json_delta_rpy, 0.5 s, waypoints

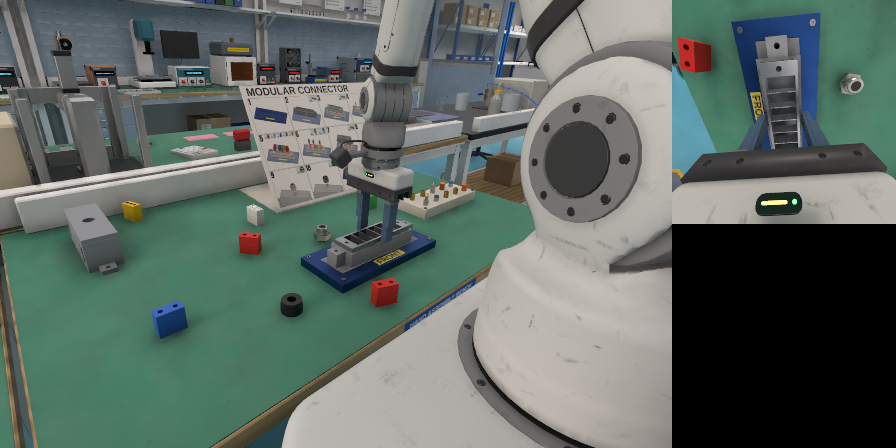R 431 -186 55, 0 0 -100, 100 1 0, 49. Base. Camera 26 275 346, 67 -61 -42, -66 -75 4

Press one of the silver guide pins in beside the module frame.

{"arm": {"position": {"x": 0.1, "y": -1.4, "z": 11.4}, "grip": 0.47}, "base": {"forward": -0.1, "left": 0.0, "turn_left": 0.0}}
